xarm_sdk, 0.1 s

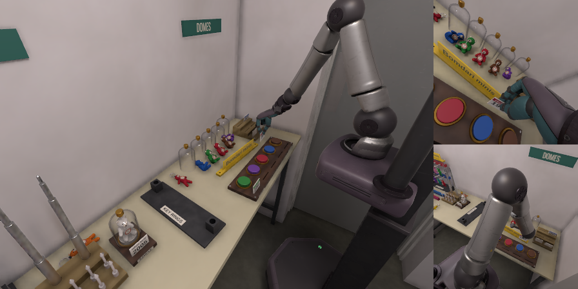R 493 -21 972, -2 -1 -100, 97 25 -2, 0, tips 15 43 124, 24 53 126, 7 54 125, -10 42 56, -22 41 51. Base. Camera -43 797 1499, 62 -57 -54, -68 -73 0
arm.set_servo_cartesian([493.0, -21.0, 971.6, -178.6, 0.0, 104.5])
arm.set_gripper_position(0)
arm.move_thumb(14.8, 42.8, 123.8)
arm.move_index(24.1, 53.5, 125.6)
arm.move_middle(6.7, 54.2, 124.9)
arm.move_ring(-10.4, 42.1, 56.2)
arm.move_little(-21.7, 41.5, 51.2)
base.move(0.0, 0.0, 0.0)

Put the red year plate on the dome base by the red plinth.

arm.set_servo_cartesian([426.7, 12.2, 956.0, -177.4, -0.1, 104.5])
arm.move_thumb(23.6, 90.1, 88.8)
arm.move_index(16.7, 26.8, 110.4)
arm.move_middle(3.7, 30.0, 109.4)
arm.move_ring(-10.1, 41.9, 56.4)
arm.move_little(-21.1, 41.1, 51.6)
